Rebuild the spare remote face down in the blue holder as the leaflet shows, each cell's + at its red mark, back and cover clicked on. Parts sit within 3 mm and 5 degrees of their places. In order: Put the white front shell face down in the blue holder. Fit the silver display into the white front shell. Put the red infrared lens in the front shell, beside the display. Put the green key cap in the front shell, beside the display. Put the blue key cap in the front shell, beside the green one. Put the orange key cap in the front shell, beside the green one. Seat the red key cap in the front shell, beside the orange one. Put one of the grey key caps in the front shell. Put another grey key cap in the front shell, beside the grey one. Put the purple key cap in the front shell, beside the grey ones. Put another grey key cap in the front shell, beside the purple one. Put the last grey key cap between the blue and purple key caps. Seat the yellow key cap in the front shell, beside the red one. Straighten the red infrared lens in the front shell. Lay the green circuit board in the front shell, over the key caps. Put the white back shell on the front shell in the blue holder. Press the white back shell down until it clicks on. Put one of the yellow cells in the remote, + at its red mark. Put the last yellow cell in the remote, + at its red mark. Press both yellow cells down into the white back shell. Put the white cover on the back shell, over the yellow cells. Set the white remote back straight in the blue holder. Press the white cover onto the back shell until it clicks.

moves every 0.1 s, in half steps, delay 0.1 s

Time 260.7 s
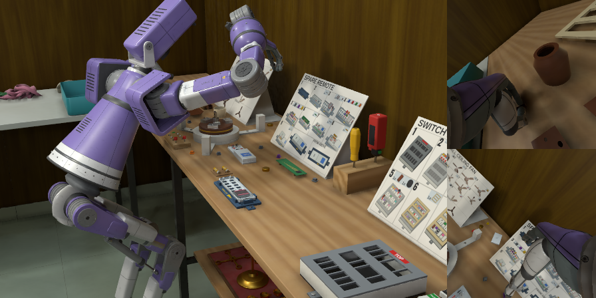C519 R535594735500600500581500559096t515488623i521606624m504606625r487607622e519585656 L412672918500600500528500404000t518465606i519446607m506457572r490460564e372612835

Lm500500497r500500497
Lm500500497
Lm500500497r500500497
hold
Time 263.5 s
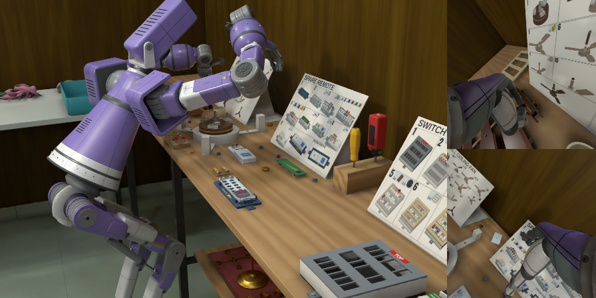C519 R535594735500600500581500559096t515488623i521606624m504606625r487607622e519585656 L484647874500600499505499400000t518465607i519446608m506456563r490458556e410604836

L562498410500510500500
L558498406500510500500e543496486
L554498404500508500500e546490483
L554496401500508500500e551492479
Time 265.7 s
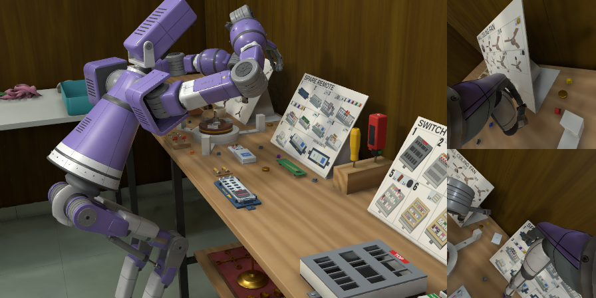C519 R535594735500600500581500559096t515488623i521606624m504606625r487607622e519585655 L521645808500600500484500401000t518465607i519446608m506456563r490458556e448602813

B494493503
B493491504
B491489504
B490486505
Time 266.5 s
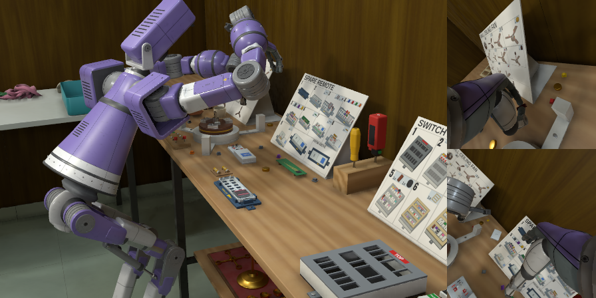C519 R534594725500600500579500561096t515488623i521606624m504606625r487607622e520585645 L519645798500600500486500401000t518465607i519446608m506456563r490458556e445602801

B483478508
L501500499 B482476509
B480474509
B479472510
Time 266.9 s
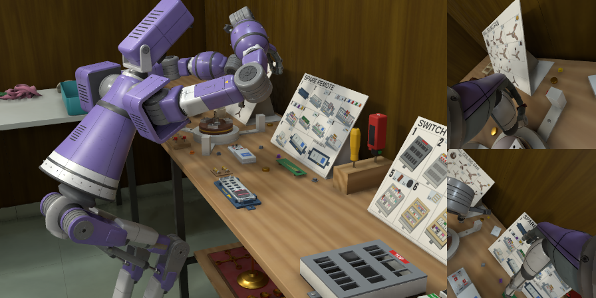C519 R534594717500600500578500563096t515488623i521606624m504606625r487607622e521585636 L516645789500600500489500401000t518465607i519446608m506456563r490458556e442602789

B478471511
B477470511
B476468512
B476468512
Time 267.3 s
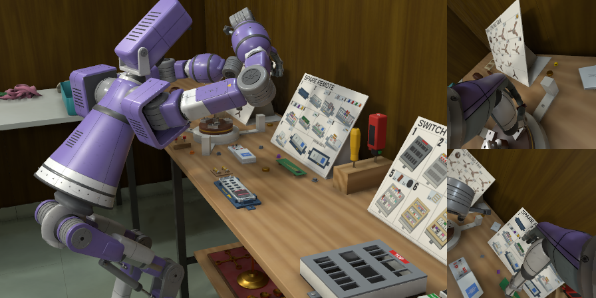C519 R533594706500600500576500565096t515488623i521606624m504606625r487607622e523585624 L513645777500600500492500400000t518465607i519446608m506456563r490458556e439602775

B474467512
B473465513
B472464513
B471462514
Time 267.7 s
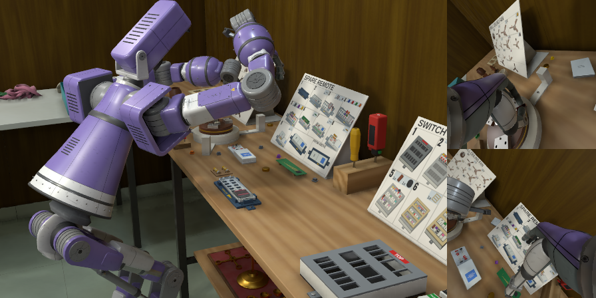C519 R532594693500600500574500568096t515488623i521606624m504606625r487607622e526585611 L510644764500600500495500400000t518465607i519446608m506456563r490458556e436602758

B471461514
B471461515
B470460515
B469459515
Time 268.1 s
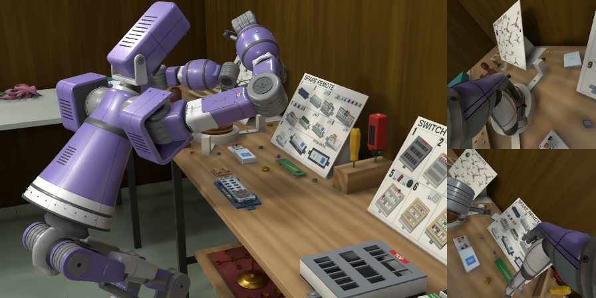C519 R533594678500600500571500571096t515488623i521606624m504606625r487607622e529585596 L508645748500600500499500400000t518465607i519446608m506456563r490458556e434602739

B468458515
B468458515
Lt501493496i501505498m500499499r500499500 B468458516
B468457516
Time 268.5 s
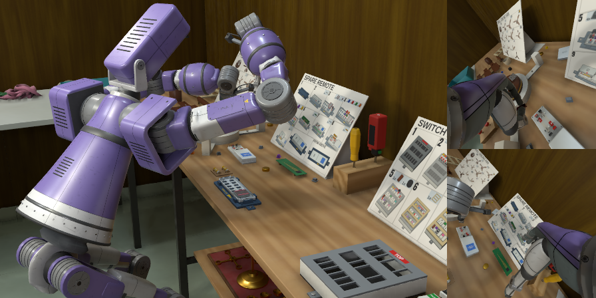C519 R534594662500600500568500574096t515488623i521606624m504606625r487607622e534585579 L505645731500600500504500400000t518465607i519446608m506456563r490458556e432602719

B468457516
B467456516
B466456516
B467456516
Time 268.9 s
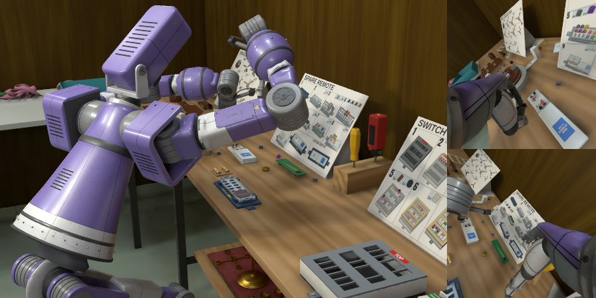C519 R535594646500600500564500577096t515488623i521606624m504606625r487607622e539585563 L504645713500600500508500400000t518464606i519446608m506455562r490457556e432602698

B467456516
B468457516
B468458516
B467457516
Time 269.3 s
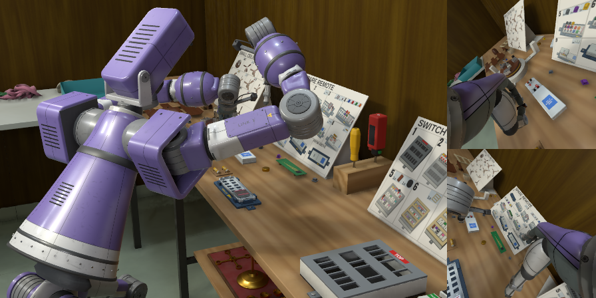C519 R538594629500600500560500580096t515488623i521606624m504606625r487607622e546585547 L504645695500600500513500401000t518464606i519446608m506455562r490457556e432602676

B468458515
B468458515
B469459515
B469459515
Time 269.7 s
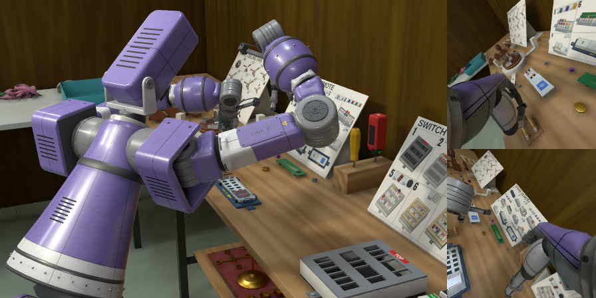C519 R541594614500600500557500582096t515488623i521606624m504606625r487607622e553585532 L504645678500600500517500402000t518464606i519446608m506455562r490457556e433602656

B471461514
B471461514
B471462514
B472463514
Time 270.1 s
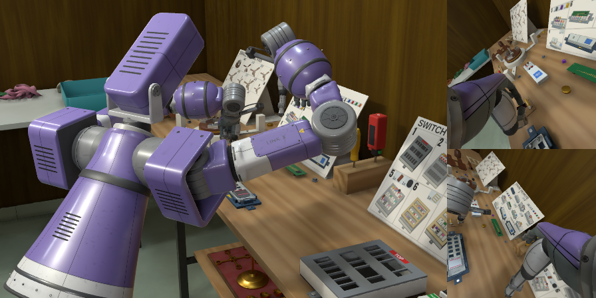C519 R545594599500600500553500585096t515488623i521606624m504606625r487607622e560585518 L505645662500600500522500402000t518464606i519446608m506455562r490457556e435602637

B472464514
B473465513
B474467512
B475467512
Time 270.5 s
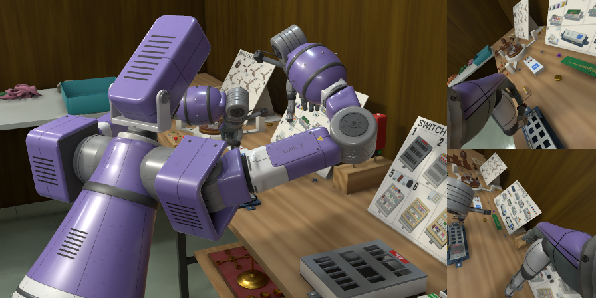C519 R548594586500600500550500587096t515488623i521606624m504606625r487607622e566585506 L506644647500600500525500403000t518464606i519446608m506455562r490457556e437602620

B477469512
B478471511
B479472510
B480474509
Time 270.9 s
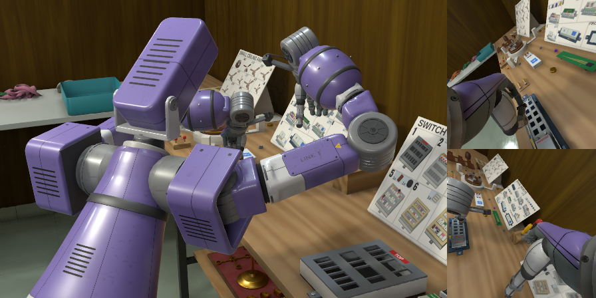C519 R552594575500600500547500588096t515488623i521606624m504606625r487607622e572585495 L508645634500600500528500404000t518464606i519446608m506455562r490457556e439602606

B481475509
B482477509
B484478508
B485480507
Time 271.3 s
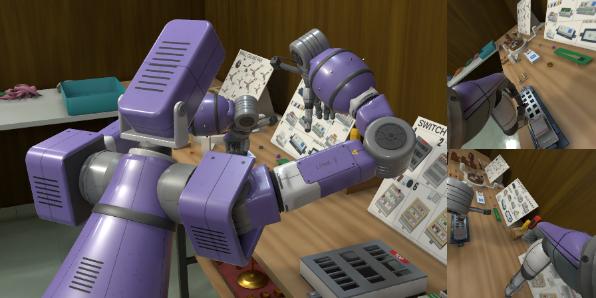C519 R555594566500600500545500589096t515488623i521606624m504606625r487607622e577585487 L509645625500600500531500405000t518464606i519445608m506455562r490457556e442602594

B487483506
B487484506
B489486506
B490488505
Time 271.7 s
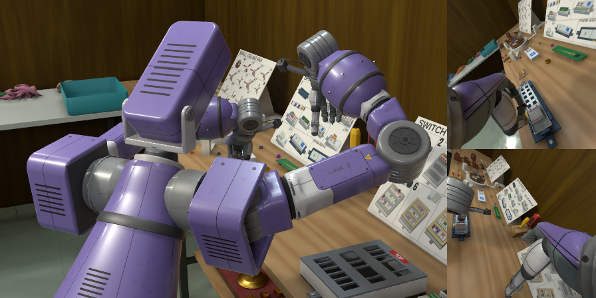C519 R557594560500600500543500590096t515488623i521606624m504606625r487607622e581585482 L510645618500600500533500405000t518464606i519445608m506455562r490457556e444602586

B492490504
B494491503
B495493502
Lt501494497i501506496 B496495501
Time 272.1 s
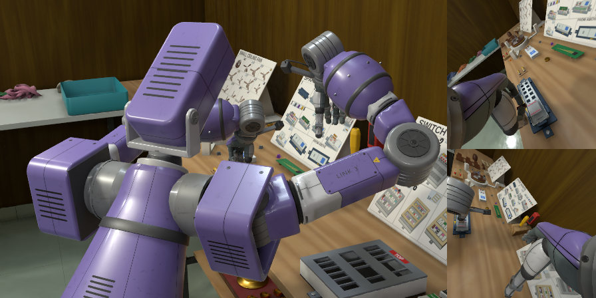C519 R559594557500600500542500591096t515488623i521606624m504606625r487607622e583585479 L511644614500600500534500406000t518464606i519445608m506455562r490457556e445602582

hold
hold
hold
hold
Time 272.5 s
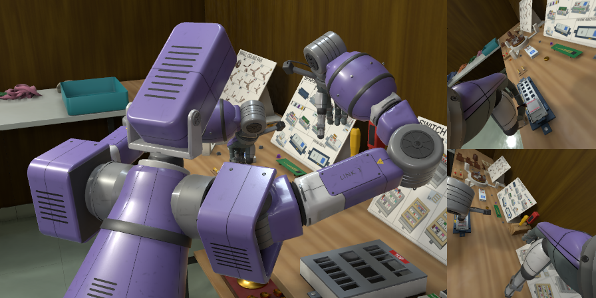C519 R559594556500600500542500591096t515488623i521606624m504606625r487607622e583585478 L512645613500600500534500406000t518465607i520446608m506455562r490457556e445602582

hold
L500518500
L500540503
L500566506
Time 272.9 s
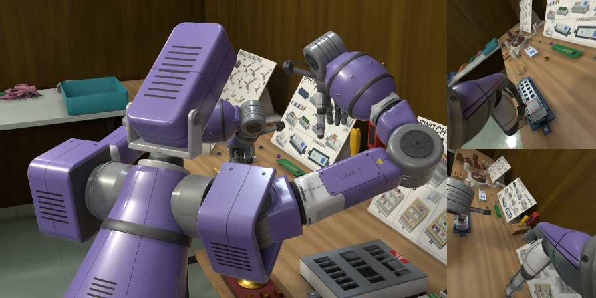C519 R559594556500600500542500591096t515488623i521606624m504606625r487607622e583585478 L512647613500600500534500406000t518465607i520446608m506455562r490457556e445604582

L498580507
L498576504
L498554504e500522500
L500526503
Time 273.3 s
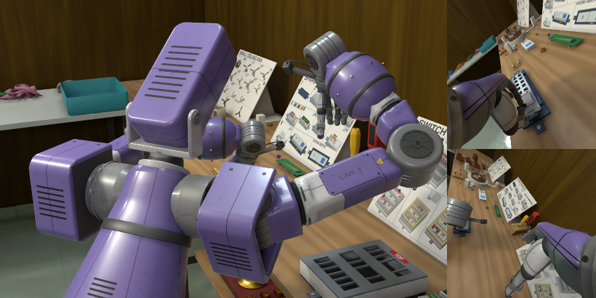C519 R559594556500600500542500591096t515488623i521606624m504606625r487607622e583585478 L511661614500600500534500406000t518465607i520446608m506455562r490457556e445611582

L500510500
hold
hold
L499504501
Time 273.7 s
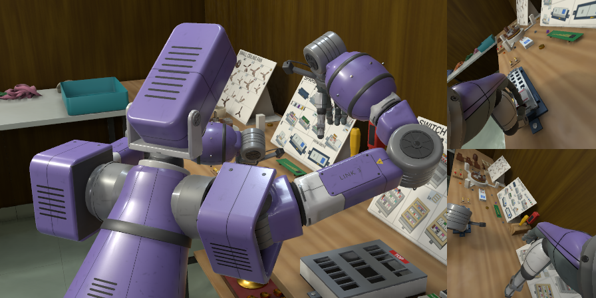C519 R559594556500600500542500591096t515488623i521606624m504606625r487607622e583585479 L511664614500600500534500406000t518465607i520446608m506455562r490457556e445612582

L497510500499498501500
L499512499
L501510499
hold
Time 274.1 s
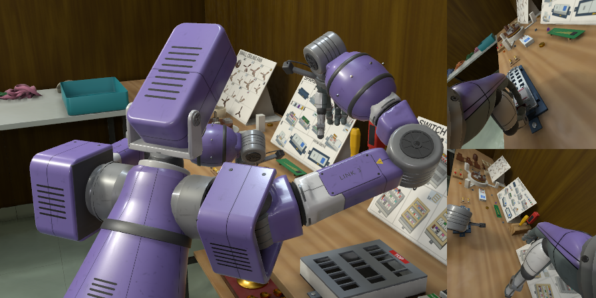C519 R559594556500600500542500591096t515488623i521606624m504606625r487607622e583585479 L511666614500600499535500406000t518465607i520446608m506455562r490457556e445613582

L503502500
hold
L503500500
L501500499
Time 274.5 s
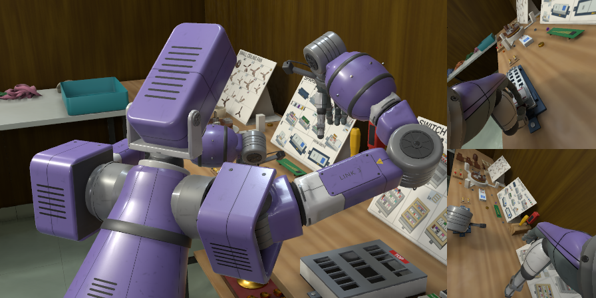C519 R559594556500600500542500591096t515488623i521606624m504606625r487607622e583585479 L512666614500600499535500406000t518465607i520446608m506455562r490457556e446613581

hold
L497500497
hold
L499502499
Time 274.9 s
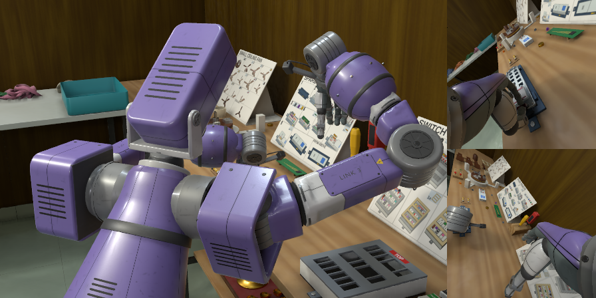C519 R559594556500600500542500591096t515488623i521606624m504606625r487607622e583585479 L511666613500600500535500406000t518465607i520446608m506455562r490457556e445613581

hold
L501504499
L503504500
L501506501
